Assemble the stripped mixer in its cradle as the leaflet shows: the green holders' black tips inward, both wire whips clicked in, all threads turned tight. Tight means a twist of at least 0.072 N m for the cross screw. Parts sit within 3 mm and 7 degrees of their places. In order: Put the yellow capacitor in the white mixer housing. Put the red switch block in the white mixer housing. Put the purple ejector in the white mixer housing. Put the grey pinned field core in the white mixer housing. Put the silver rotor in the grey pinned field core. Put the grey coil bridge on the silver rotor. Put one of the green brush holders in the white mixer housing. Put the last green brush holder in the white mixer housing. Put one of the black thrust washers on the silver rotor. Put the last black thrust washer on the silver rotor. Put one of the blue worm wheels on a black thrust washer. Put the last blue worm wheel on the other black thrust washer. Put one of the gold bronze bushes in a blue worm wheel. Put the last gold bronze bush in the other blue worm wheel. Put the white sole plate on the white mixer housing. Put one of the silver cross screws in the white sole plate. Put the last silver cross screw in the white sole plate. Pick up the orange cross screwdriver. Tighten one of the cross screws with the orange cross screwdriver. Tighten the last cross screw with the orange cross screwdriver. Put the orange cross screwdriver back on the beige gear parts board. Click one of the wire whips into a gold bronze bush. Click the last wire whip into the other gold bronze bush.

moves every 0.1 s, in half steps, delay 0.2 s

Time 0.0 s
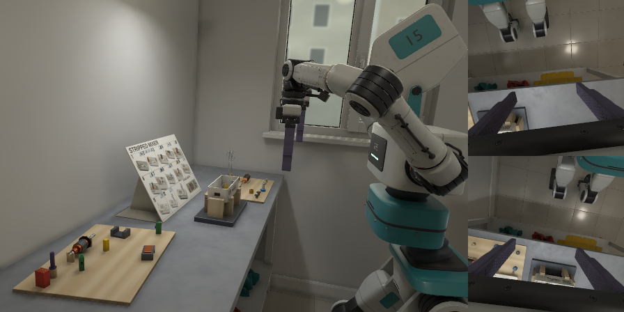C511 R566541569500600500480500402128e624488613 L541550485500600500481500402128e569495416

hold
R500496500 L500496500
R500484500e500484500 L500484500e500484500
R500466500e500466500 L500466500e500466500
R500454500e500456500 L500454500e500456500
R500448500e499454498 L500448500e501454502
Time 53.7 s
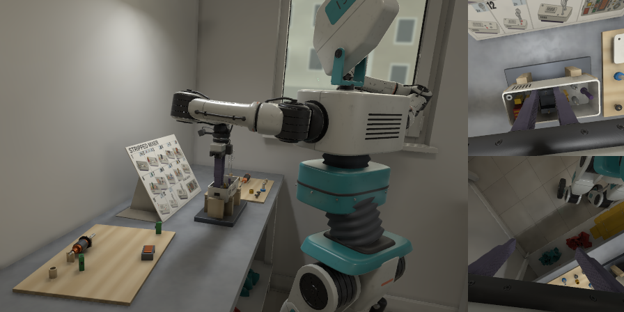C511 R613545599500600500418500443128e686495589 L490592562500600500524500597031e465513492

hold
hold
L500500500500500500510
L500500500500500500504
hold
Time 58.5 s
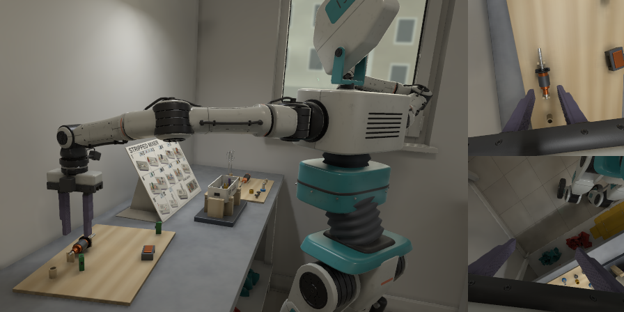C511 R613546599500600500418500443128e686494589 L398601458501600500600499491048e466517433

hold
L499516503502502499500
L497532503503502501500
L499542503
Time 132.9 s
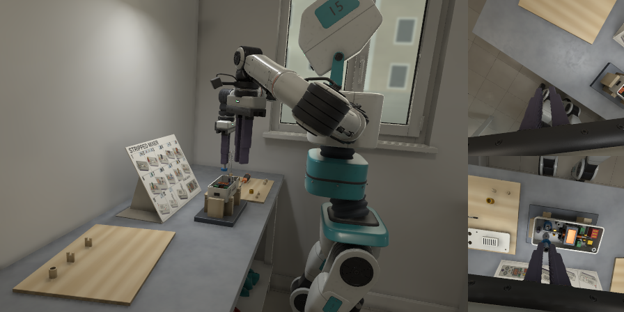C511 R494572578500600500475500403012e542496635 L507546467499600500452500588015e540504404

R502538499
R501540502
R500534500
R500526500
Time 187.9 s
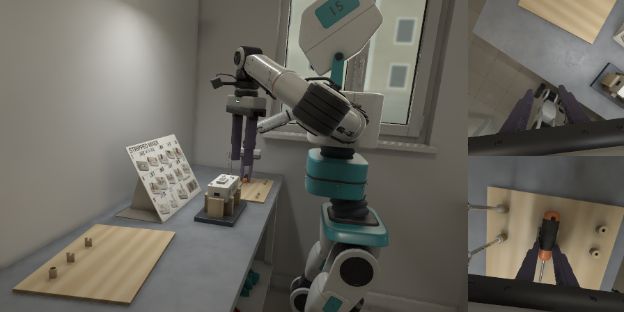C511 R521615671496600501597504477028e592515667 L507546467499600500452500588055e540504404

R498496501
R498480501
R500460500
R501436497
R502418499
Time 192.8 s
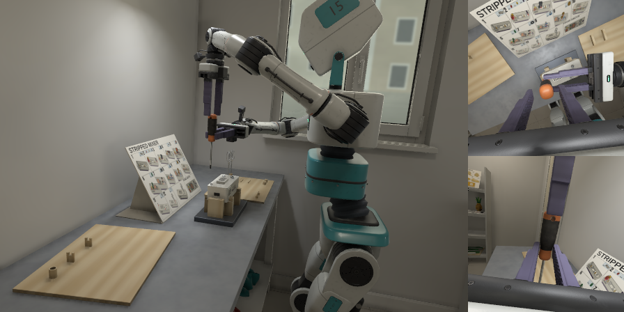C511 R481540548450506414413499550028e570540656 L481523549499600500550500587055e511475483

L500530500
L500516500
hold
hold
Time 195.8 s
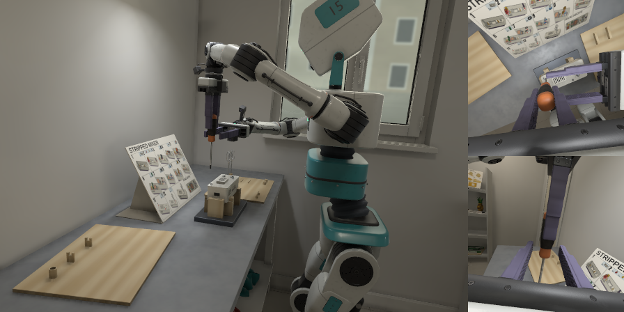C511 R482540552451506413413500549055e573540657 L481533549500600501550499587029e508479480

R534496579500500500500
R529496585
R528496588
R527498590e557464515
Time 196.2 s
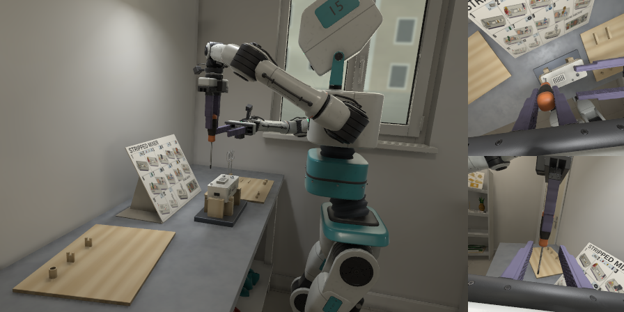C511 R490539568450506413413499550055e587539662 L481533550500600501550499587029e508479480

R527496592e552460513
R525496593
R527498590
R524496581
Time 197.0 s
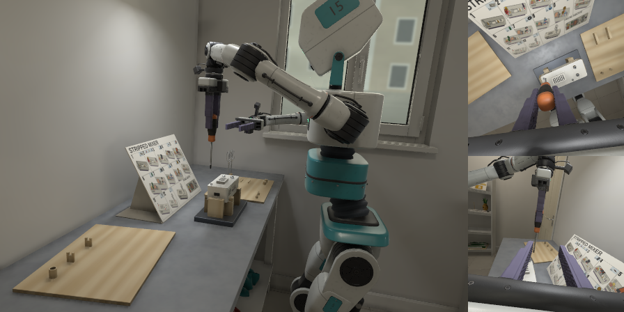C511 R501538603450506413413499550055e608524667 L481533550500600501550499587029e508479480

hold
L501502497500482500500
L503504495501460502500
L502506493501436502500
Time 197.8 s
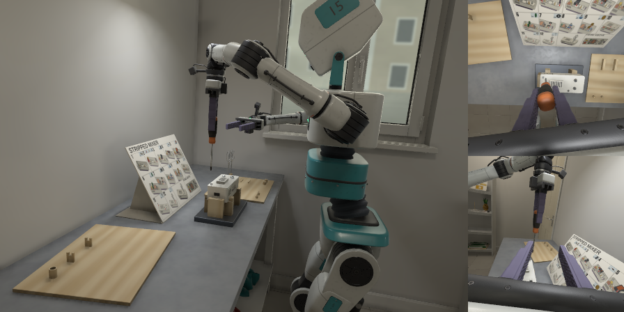C511 R501538605450506413413500550055e609524667 L481535548499600501497499600029e509477478

L504510492500396500500
L504510492500398500500
L504510492500406500500
L504506494500428500500
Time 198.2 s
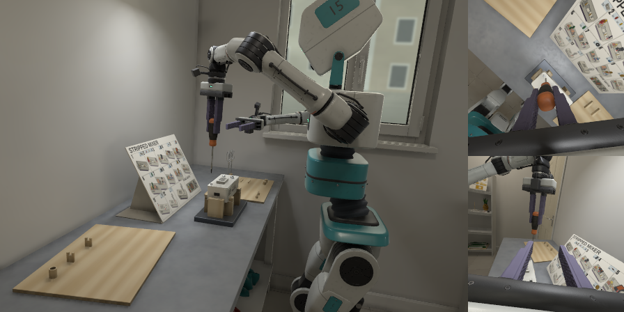C511 R501538604451506413413500550055e609524667 L482537546498600500434499575029e512473477

L503504497500450500500
L502502499500474500500
hold
hold
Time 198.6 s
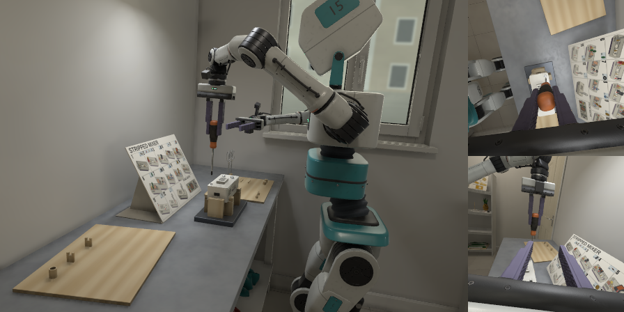C511 R501538605451506413413500550055e609524667 L483539545498600498403498526029e513470477

L500514500
L502528499
L501532497
L499528498
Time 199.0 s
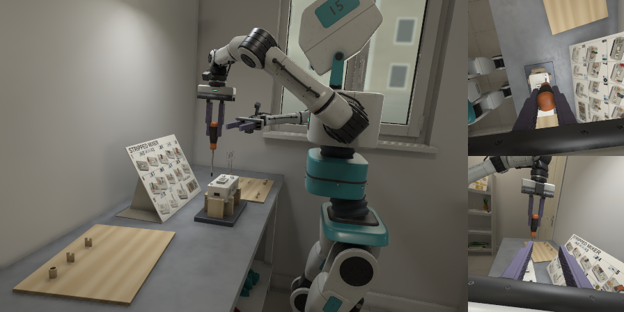C511 R501538605450506413413500550055e609524667 L483541545498600498403498525029e513470477

L500524500
L500520500502508499500
L500514500500548500500
L498510501500592500500
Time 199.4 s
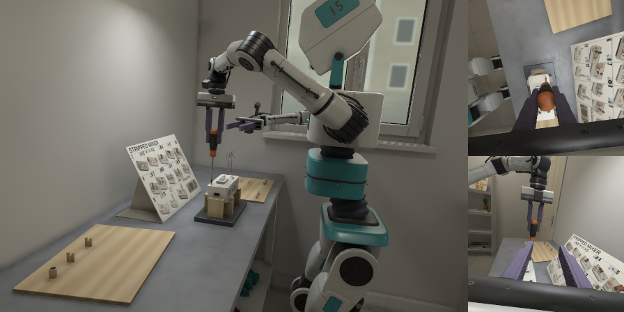C511 R501538605450506413413500550055e609524667 L483547545498600498403499526029e512472476

L498510501499612498500e488522489
L498508501501616497500
L498508501502616499500
L500508500500616500500
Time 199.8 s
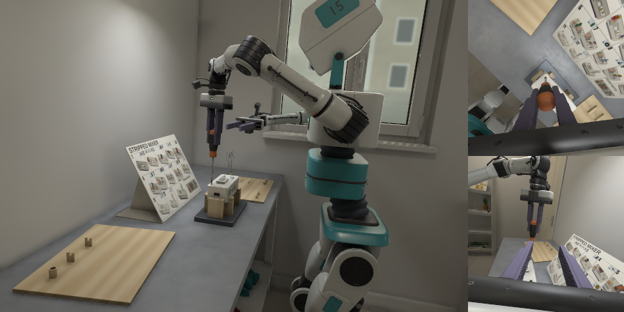C511 R501538604450506413413500550055e609524667 L483547545498600500441499580029e510476475

L500508500500616500500
L498508501500608500500
L498508501500568500500
hold
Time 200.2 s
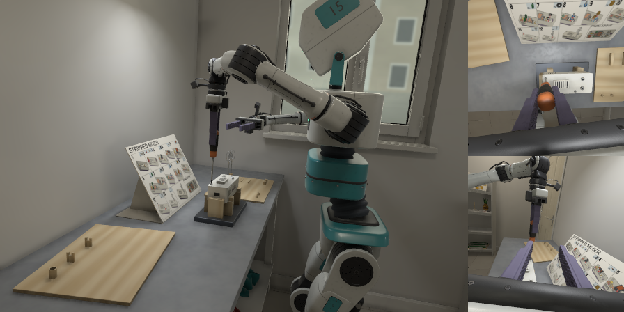C511 R501538605450506413413499550055e609524667 L483547545498600501523499597029e507481473

L498508501500504500500
hold
hold
L500508500500548500500
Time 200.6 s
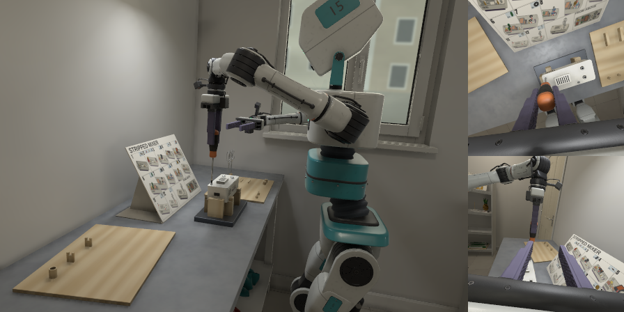C511 R501538604450506413413499550055e609524667 L483547545499600502542499591029e506483472

L500508500500596500500
L499508498502612499500e491520497
L499508498502614499500e492518496
L500508500500616500500
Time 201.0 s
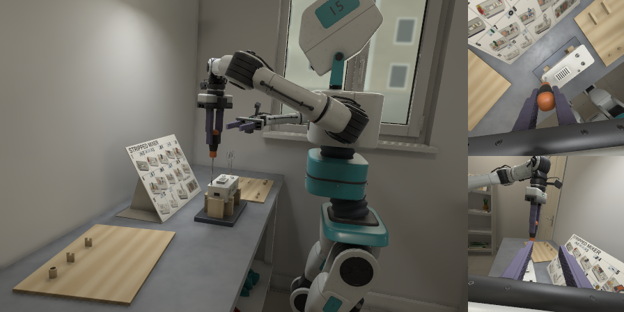C511 R501538605450506413413499550055e609524667 L483547545500600502577499563029e505485472

L501508502498616501500
L500508500500614500500
L500508500500614500500
L500508500500614500500
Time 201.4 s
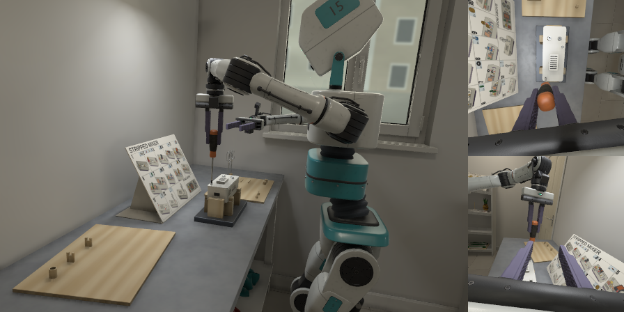C511 R501538605450506413413499550055e609524667 L483547545501600502600499493029e504489473

L500508500500616500500
L500508500500616500500e496514506
L500508500500614500500e497508505
L500508500500614500500
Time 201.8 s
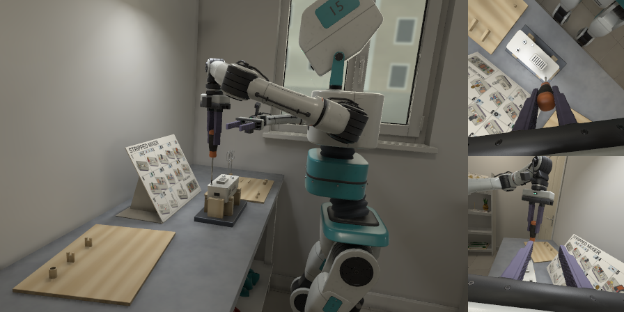C511 R501538605450506413413499550055e609524667 L484547545502600500550499414029e502493474

L498508501500616500500
L498508501500616500500
L500508500500606500500
L500508500500566500500
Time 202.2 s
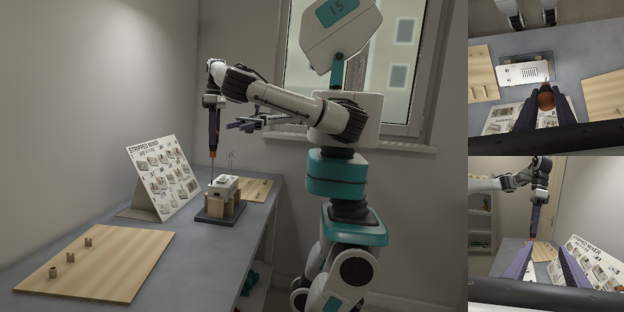C511 R501538604450506413413499550055e609524667 L484547545501600498467499406029e502494475

L500508500500524500500
hold
hold
L500496500
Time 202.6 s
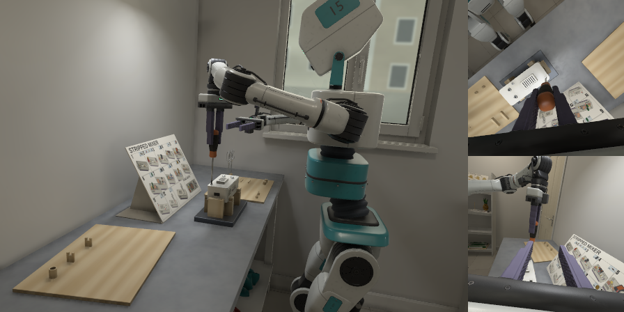C511 R501538604450506413413499550055e609524667 L484547545500600498433498426029e501496476

L501486502500494500500
L501484502500452500500
L501492502500408500500
L499498503500390500500
L499500503500386500500e505484496
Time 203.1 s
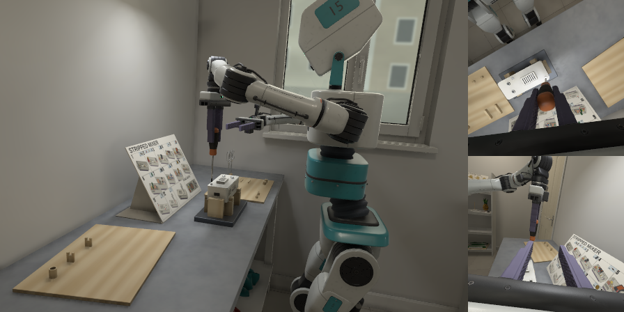C511 R501538605450506413413500550055e609524667 L484545545501600498445498417029e502495476

L498500501500386500500
L497498499500386500500
L497498499500386500500
L497500499500386500500
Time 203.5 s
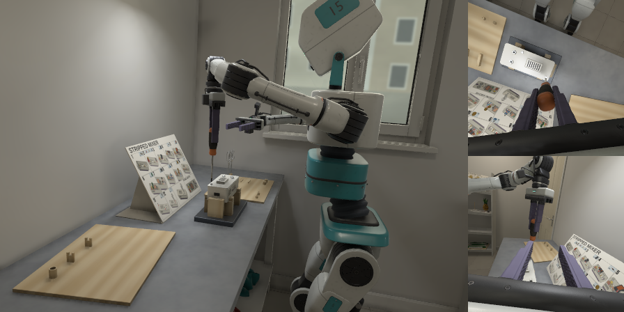C511 R501538605450506413413500550055e609524667 L483545546502600499537498407029e503492476

L498500501500386500500
L499500498500386500500e507480489
L499500498501386502500
L499500498501386502500
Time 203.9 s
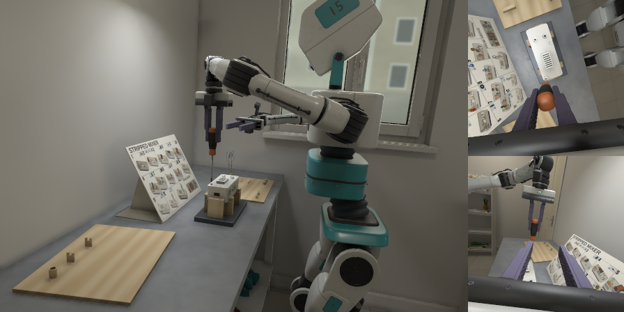C511 R501538605450506413413500550055e609524667 L483545546502600501595498468029e503490474

L499500498500386500500
L499498498500386500500
L501498497500384500500
L501500497500384500500e512474498
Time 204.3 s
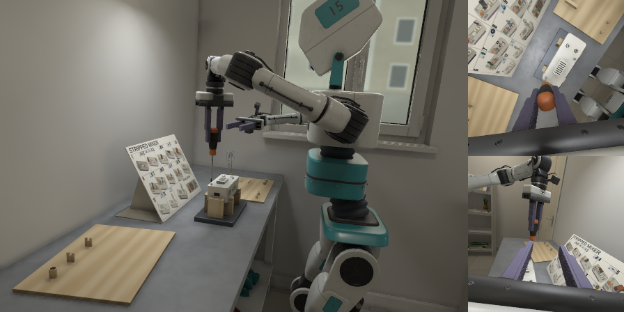C511 R501538605450506413413500550055e609524667 L483545545500600502586499551029e505485472

L501500497500386500500
L502500499500386500500
L502500499500386500500
L502498499500386500500
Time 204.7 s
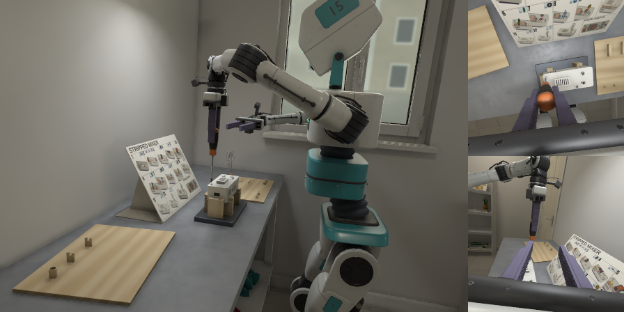C511 R501538605450506413413500550055e609524667 L483545545499600502516499599029e507480472

L503498501500386500500
L503500501500394500500e517474513
L502510499500434500500
L500520500500484500500
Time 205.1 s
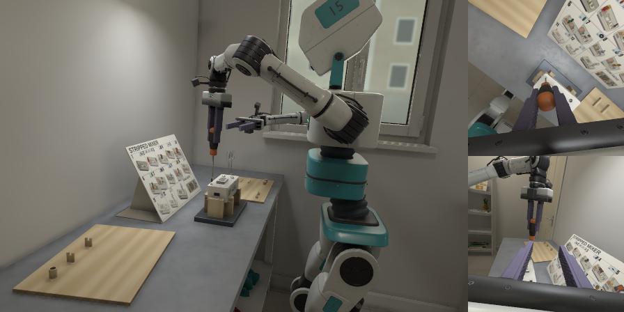C511 R501538604450506413413500550055e609524667 L483545545498600500435499576029e510476473

L499516498499546498500
L499508498499592498500
L497508499499612498500
L497508499500616500500
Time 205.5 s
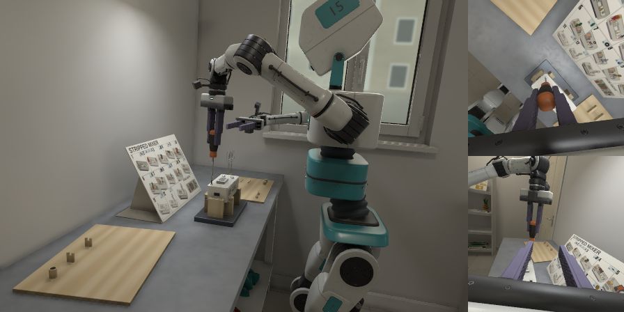C511 R501538605450506413413499550055e609524667 L483547545497600500439498580029e510475474

L497508499500616500500
L497508499500616500500
L498508501500616500500e489520499
L498508501500618500500
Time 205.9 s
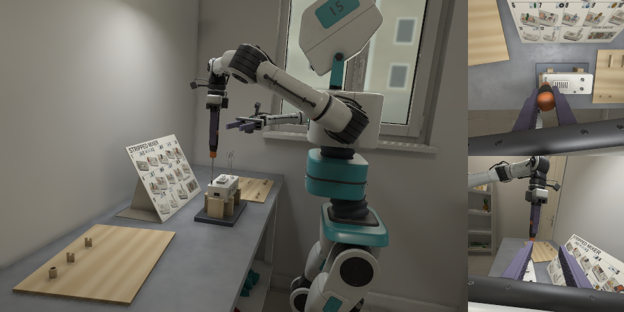C511 R501538604450506413413499550055e609524667 L483547545499600502521498598029e507481472

L498508501498618501500
L498508501500616500500
L498508501500616500500
L499508503500616500500
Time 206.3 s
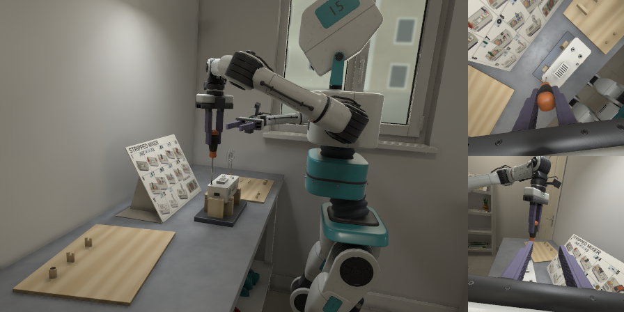C511 R501538605450506413413499550055e609524667 L483547545501600502588498547029e505485472

L499508503500616500500
L501508502500616500500e496514506
L500508500503616501500
L500508500502618499500
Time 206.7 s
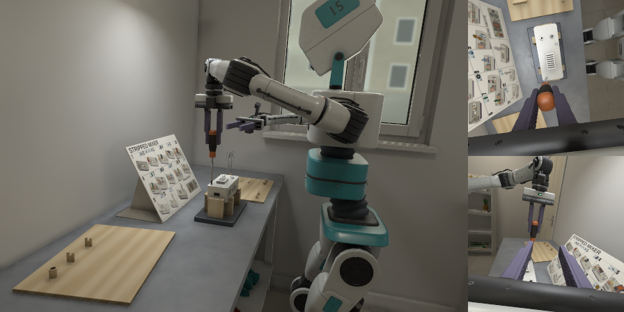C511 R501538604450506413413499550055e609524667 L483547546502600501596498474029e503490474

L501508502500618500500
L503508501500616500500
L502508499502616499500
L502508499502616499500
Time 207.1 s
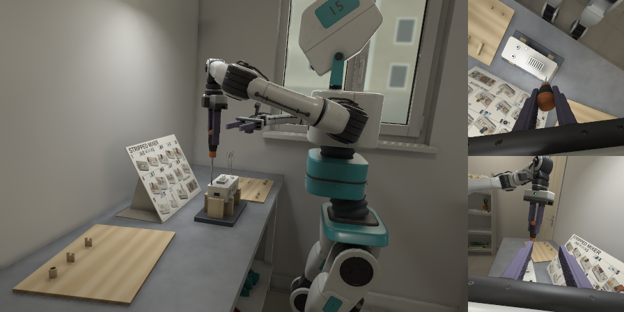C511 R501538604450506413413499550055e609524667 L484547546502600499532498405029e502492475

L502508499500616500500
L502508499500610500500e497508499
L500508500499570498500
hold
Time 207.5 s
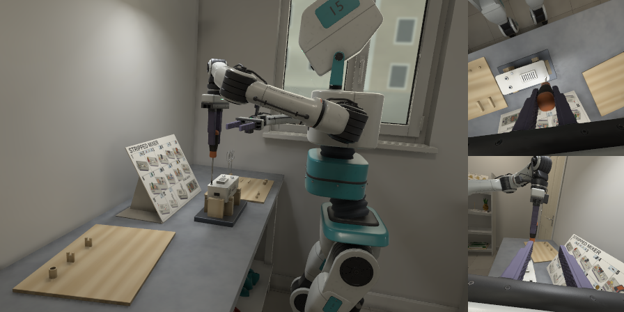C511 R501538604450506413413499550055e609524667 L484547545500600498449498414029e502495475

hold
hold
L500496500
L500486500502494499500
L500484500502454499500
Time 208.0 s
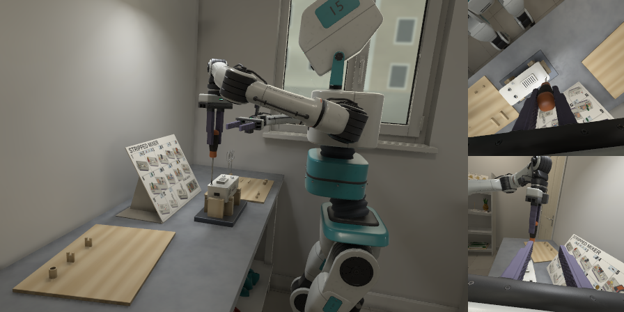C511 R501538604450506413413499550055e609524667 L484547545500600497433498426029e502495476

L500492500500410500500
L499500503500390500500
L497500503500386500500
L498498501500386500500e505484496
